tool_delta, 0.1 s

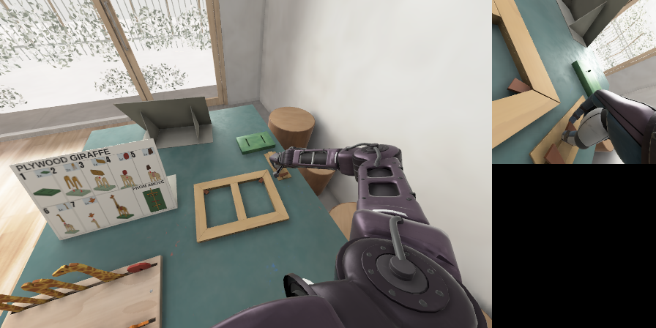R 148 615 523, 21 97 15, -53 -1 85, 7, tips 13 24 105, 13 51 106, 6 36 60, -8 34 54, -18 33 48. Base. Head -24 48. Camera 1446, 0 75 67, 100 0 0

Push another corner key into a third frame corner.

R493500476500500500493t501504499i501497499m500500500l501500499 B500500500 E501500
